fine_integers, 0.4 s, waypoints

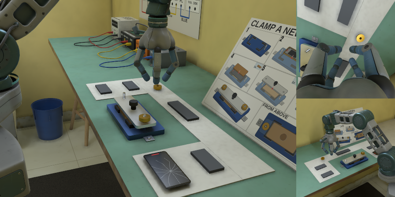R 641 11 75, -1 -1 -100, 68 -73 0, 37, tips 0 -28 157, 28 0 157, 0 28 157, -28 0 157. Base. Camera -73 -592 387, 69 61 -39, 67 -74 2
64126,1138,7462,29232,11434,-107,3731,0,-2797,15725,2834,0,15733,0,2833,15739,-2785,0,15728,0,0,0

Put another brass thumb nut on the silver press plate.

68825,4401,5419,24373,19738,10,3758,0,-2792,15713,2777,0,15737,0,2843,15734,-2820,0,15740,2,0,0
